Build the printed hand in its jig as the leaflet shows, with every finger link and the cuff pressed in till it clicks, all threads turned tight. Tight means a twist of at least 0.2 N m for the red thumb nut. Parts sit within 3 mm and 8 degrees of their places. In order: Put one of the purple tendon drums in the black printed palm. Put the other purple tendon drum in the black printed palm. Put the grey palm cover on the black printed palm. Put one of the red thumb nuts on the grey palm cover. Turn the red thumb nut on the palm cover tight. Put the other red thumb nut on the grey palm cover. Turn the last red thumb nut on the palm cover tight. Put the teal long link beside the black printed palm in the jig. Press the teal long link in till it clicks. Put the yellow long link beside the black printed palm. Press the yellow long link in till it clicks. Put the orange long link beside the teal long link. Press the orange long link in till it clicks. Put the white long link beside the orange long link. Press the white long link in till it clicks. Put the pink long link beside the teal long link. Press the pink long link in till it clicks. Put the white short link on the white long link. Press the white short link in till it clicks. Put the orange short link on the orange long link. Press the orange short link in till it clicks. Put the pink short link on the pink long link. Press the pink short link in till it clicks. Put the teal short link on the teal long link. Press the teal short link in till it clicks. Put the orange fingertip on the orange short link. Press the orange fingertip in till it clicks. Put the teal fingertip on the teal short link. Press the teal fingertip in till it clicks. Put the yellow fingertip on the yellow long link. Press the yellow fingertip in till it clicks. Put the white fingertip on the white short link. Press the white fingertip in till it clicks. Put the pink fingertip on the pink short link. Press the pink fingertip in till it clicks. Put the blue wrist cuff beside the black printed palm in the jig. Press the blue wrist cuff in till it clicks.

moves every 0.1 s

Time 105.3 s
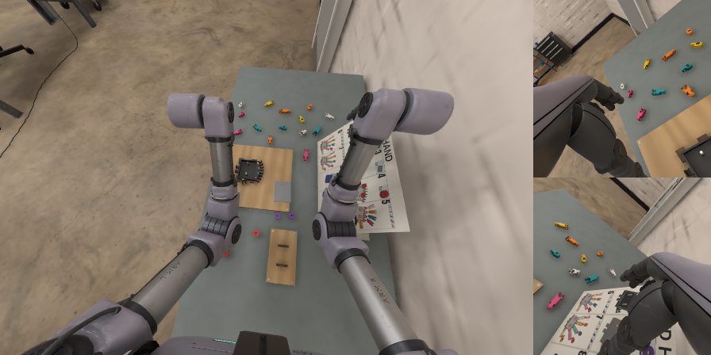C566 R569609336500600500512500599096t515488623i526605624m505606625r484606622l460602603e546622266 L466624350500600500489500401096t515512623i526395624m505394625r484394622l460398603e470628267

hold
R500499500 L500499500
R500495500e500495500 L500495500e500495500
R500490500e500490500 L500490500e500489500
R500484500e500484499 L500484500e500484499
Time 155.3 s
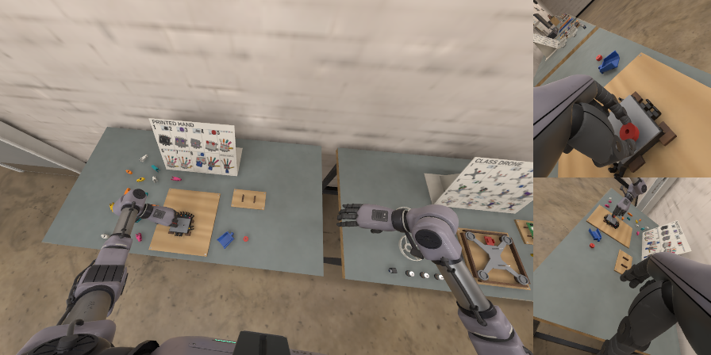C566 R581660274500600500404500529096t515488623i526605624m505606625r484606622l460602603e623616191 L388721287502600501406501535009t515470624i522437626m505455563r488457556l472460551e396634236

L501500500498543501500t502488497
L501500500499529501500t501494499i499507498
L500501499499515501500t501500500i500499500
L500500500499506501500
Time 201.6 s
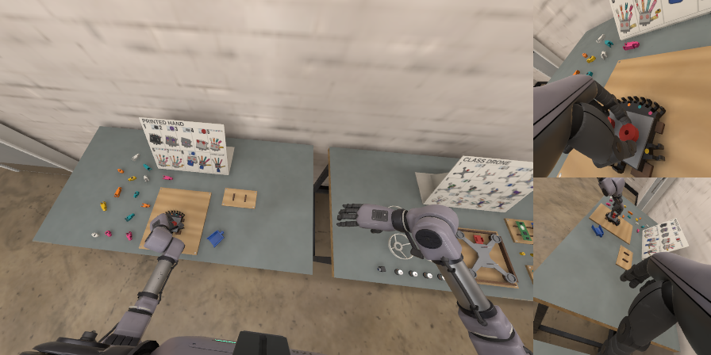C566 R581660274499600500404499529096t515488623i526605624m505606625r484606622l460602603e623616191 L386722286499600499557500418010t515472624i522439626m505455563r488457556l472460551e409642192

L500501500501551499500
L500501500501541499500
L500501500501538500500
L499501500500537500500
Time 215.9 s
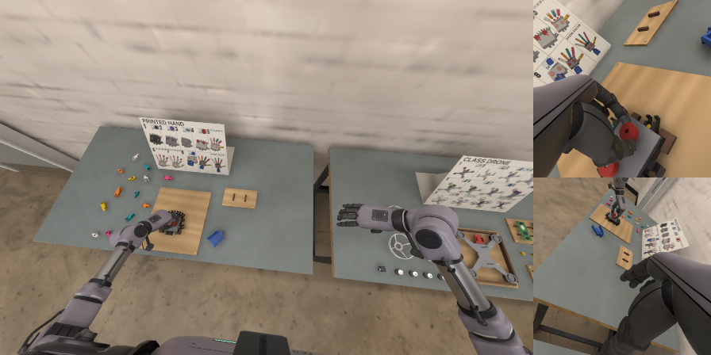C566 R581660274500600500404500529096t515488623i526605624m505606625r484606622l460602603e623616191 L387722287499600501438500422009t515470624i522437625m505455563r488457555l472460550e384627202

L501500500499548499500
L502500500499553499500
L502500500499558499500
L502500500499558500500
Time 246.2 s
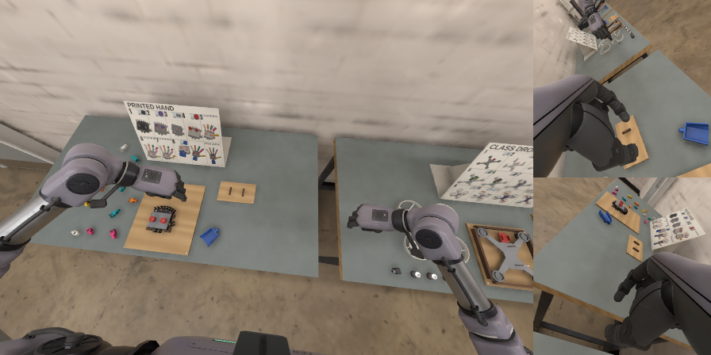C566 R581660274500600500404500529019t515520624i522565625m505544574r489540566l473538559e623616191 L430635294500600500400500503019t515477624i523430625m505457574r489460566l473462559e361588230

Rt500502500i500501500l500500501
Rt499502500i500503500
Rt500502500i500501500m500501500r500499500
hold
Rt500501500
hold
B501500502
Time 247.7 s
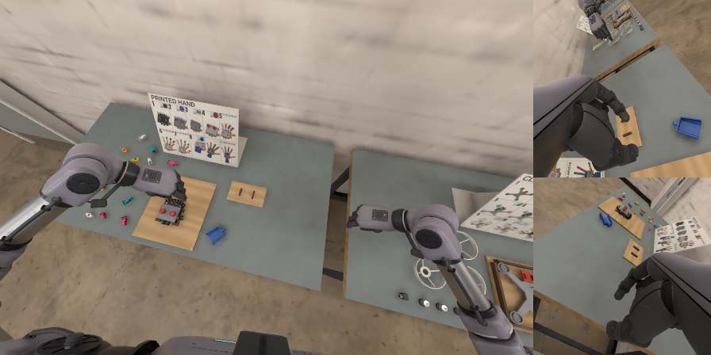C566 R581660274500600500404500529017t515524624i522569625m505544574r489540566l473538560e623616191 L430635294500600500400500503019t515477624i523430625m505457574r489460566l473462559e361589230

B517495553
B519495557
B521495563
B522494568
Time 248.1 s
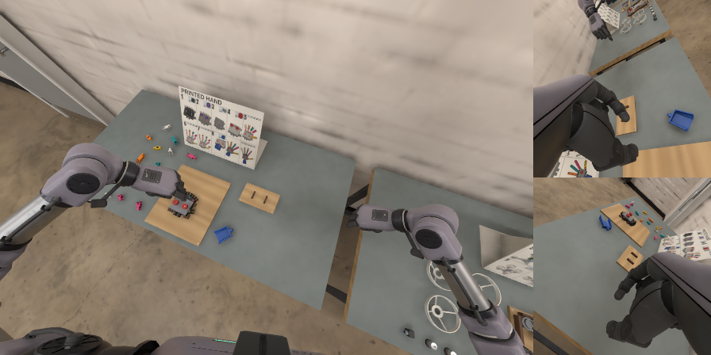C566 R581660274500600500404500529017t515524624i522569625m505544574r489540566l473538560e623616191 L430635294500600500400500503019t515477624i523430625m505457574r489460566l473462559e361589230

B522494571
B524493574
B525493576
B526493580
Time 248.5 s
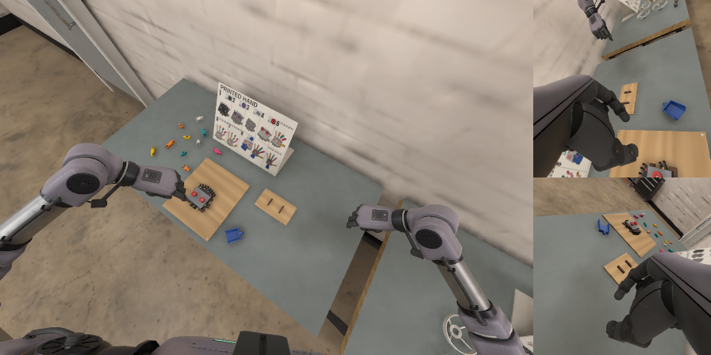C566 R581660274500600500404500529017t515524624i522569625m505544574r489540566l473538560e623616191 L430635294500600500400500503019t515477624i523430625m505457574r489460566l473462559e361589230

B527493583
B527493584
B528493587
B529493589
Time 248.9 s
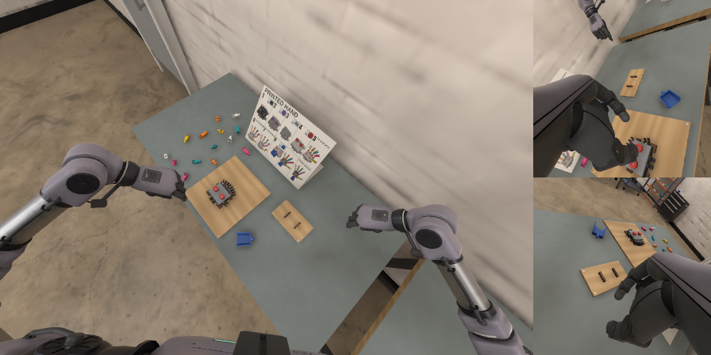C566 R581660274500600500404500529017t515524624i522569625m505544574r489540566l473538560e623616191 L430635294500600500400500503019t515477624i523430625m505457574r489460566l473462559e361589230

B528493587
B528492587
B529492588
B529493587
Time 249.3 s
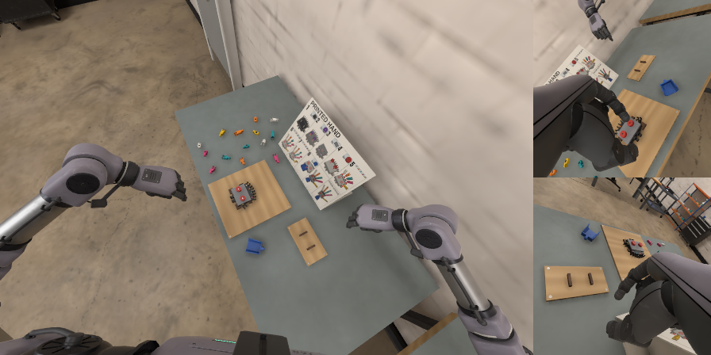C566 R581660274500600500404500529017t515524624i522569625m505544574r489540566l473538560e623616191 L430635294500600500400500503019t515477624i523430625m505457574r489460566l473462559e361589230

B529493588
B527493584
B526493583
B526493581
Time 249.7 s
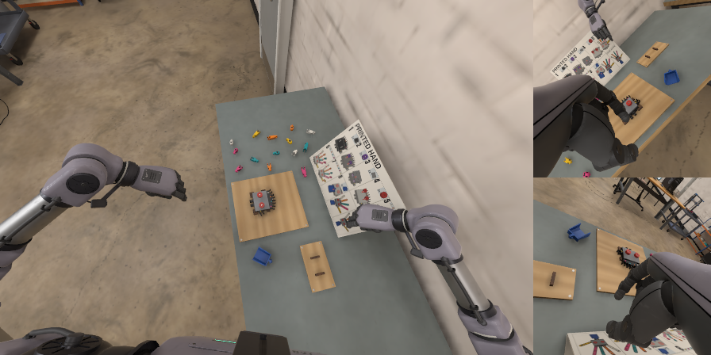C566 R581660274500600500404500529017t515524624i522569625m505544574r489540566l473538560e623616191 L430635294500600500400500503019t515477624i523430625m505457574r489460566l473462559e361589230

B526493580
B524493574
B523494571
B522494567
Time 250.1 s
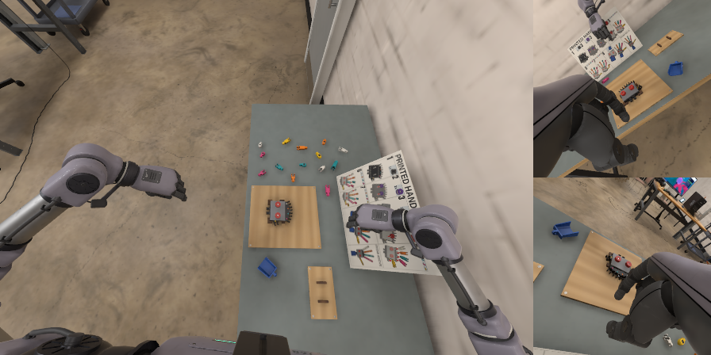C566 R581660274500600500404500529017t515524624i522569625m505544574r489540566l473538560e623616191 L430635294500600500400500503019t515477624i523430625m505457574r489460566l473462559e361589230

B520494562
B519494559
B517495555
B516496549
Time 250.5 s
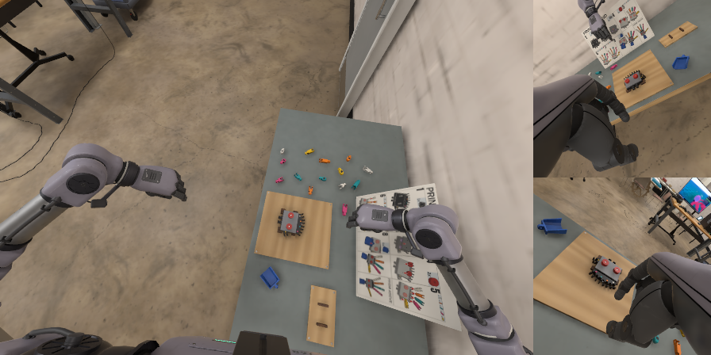C566 R581660274500600500404500529017t515524624i522569625m505544574r489540566l473538560e623616191 L430635294500600500400500503019t515477624i523430625m505457574r489460566l473462559e361589230

B514496544
B512496539
B510497532
B508497526
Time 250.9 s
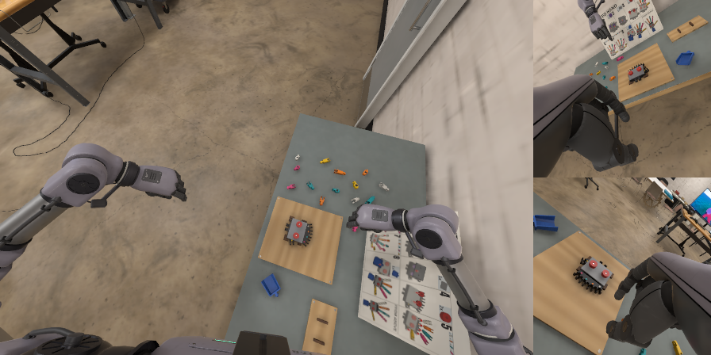C566 R581660274500600500404500529017t515524624i522569625m505544574r489540566l473538560e623616191 L430635294500600500400500503019t515477624i523430625m505457574r489460566l473462559e361589230

L500500500 B507498520
B505498514
B503499508
hold
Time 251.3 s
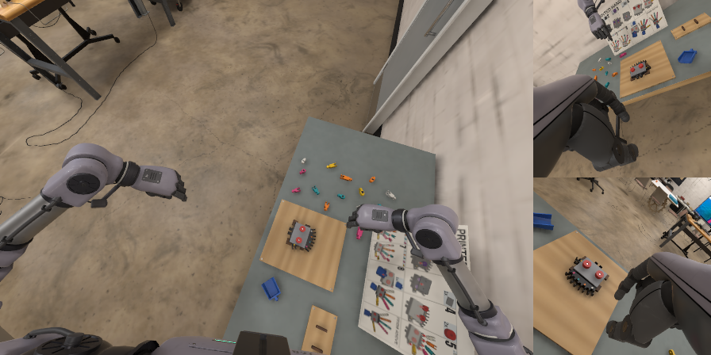C566 R581660274500600500404500529017t515524624i522569625m505544574r489540566l473538560e623616191 L430635294500600500400500503019t515477624i523430625m505457574r489460566l473462559e361589230

hold
hold
hold
R504503502500509500500
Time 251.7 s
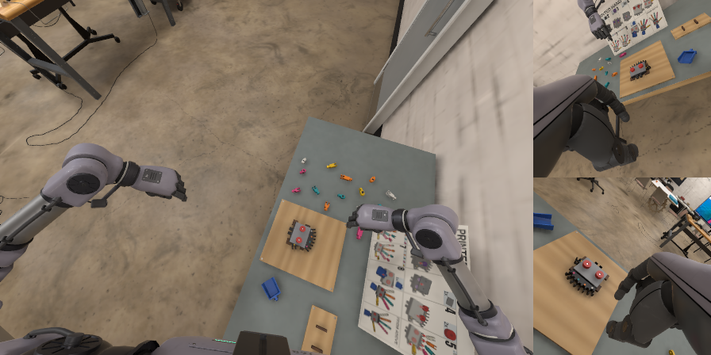C566 R581660274500600500404500529017t515524624i522569625m505544574r489540566l473538560e623616191 L430635294500600500400500503019t515477624i523430625m505457574r489460566l473462559e361589230

R509506504499520500500
R515510507498533500500
R518512510498543501500
R519514511499548501500
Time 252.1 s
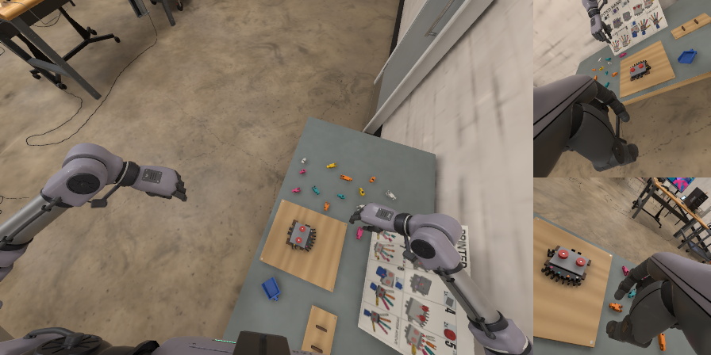C566 R587664276499600498425501566017t515524624i522569625m505544574r489540566l473538560e626609184 L430635294500600500400500503019t515477624i523430625m505457574r489460566l473462559e361589230

R520514510500548501500
R520514510500549501500
R521514510500548501500
R520514510500548501500
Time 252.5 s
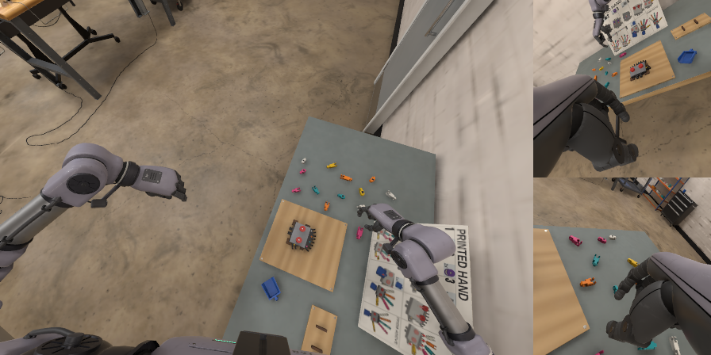C566 R595669281495600498485501599017t515524624i522569625m505544574r489540566l473538560e614622177 L430635294500600500400500503019t515477624i523430625m505457574r489460566l473462559e361589230

R520515510500548501500
R520515510500549502500
R521515510500550502500
R521514510500549501500
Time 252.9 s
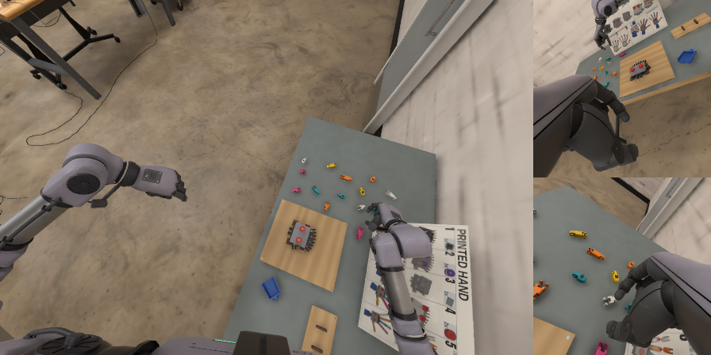C566 R604675285491600503552502585017t515524624i522569625m505544574r489540566l473538560e590641182 L430635294500600500400500503019t515477624i523430625m505457574r489460566l473462559e361589230

R520514510500548500500
R520514510501549500500
R519515510501549500500
R519514510501549500500
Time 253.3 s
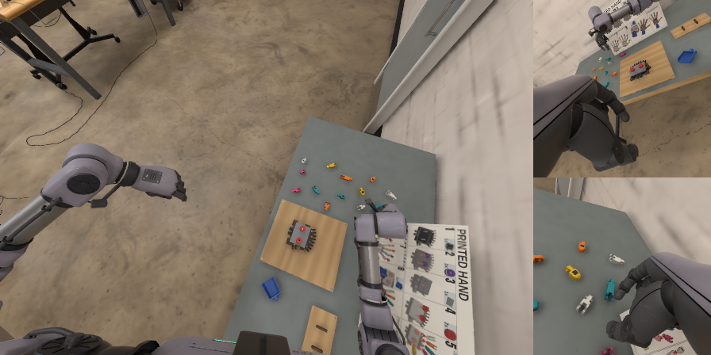C566 R613681289494599510595503532018t515524624i522569625m505544574r489540566l473538560e574649198 L430635294500600500400500503019t515477624i523430625m505457574r489460566l473462559e361589230

R519514511501549500500
R519514511502549500500
R519514511502549499500
R519514511501549499500
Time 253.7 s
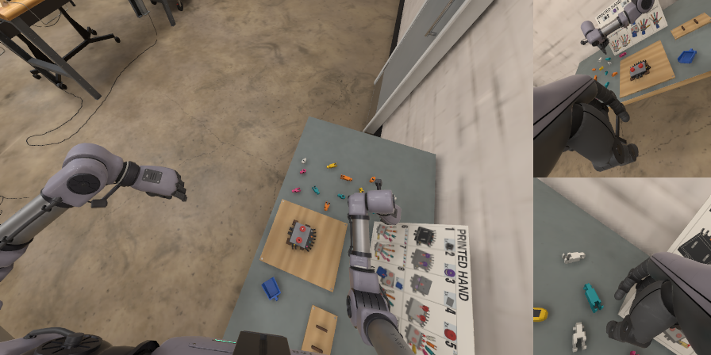C566 R621687294502599515593504463018t515524624i522569625m505544574r489540566l473538560e572648218 L430635294500600500400500503019t515477624i523430625m505457574r489460566l473462559e361589230

R518513511501547499500
R517511510501543499500
R514509508501536499500
R510506506500525499500
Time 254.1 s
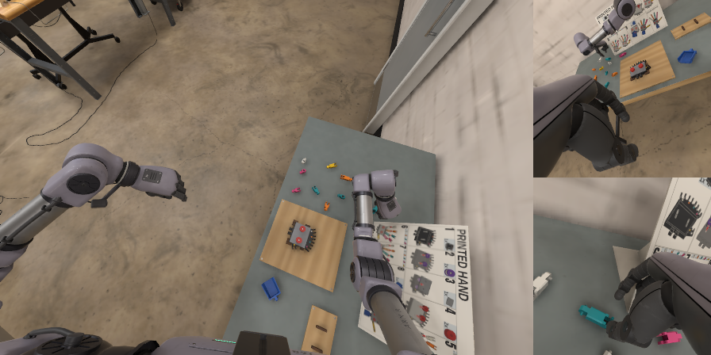C566 R629692298511599512554504416018t515524624i522569625m505544574r489540566l473538560e575640239 L430635294500600500400500503019t515477624i523430625m505457574r489460566l473462559e361589230

R506504503500516499500
R503502501
R501501500500502500500
hold
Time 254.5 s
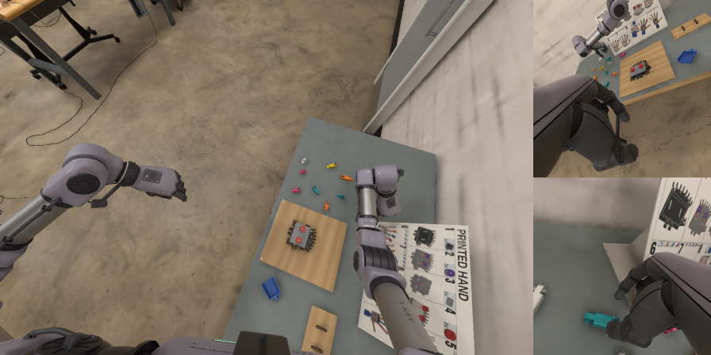C566 R631693298514598511542504409018t515524624i522569625m505544574r489540566l473538560e577637244 L430635294500600500400500503019t515477624i523430625m505457574r489460566l473462559e361589230

hold
R499508501500500500500
R499517501
R499524501
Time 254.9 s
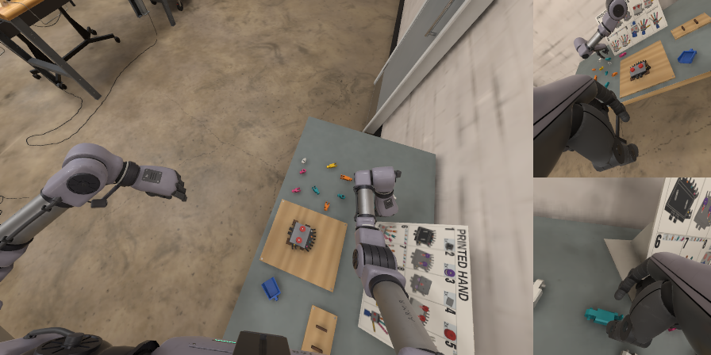C566 R630698299514598510542504409018t515524624i522569625m505544574r489540566l473538560e576636246 L430635294500600500400500503019t515477624i523430625m505457574r489460566l473462559e361589230

R500524501t500502500
R500518500t500505500i500496500
R500511500
Rt500504500
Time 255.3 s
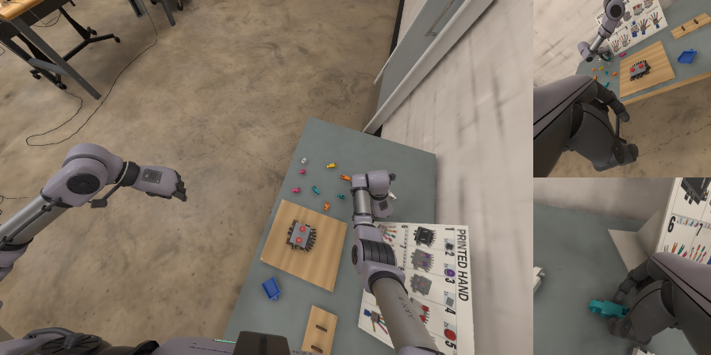C566 R630705299514598510542504409012t515528624i522566625m505544574r489540566l473538560e576634248 L430635294500600500400500503019t515477624i523430625m505457574r489460566l473462559e361589230

Rt500504500i500496500
R500500500t500504500i500496500
Rt500504500
Rt500504500i500496500
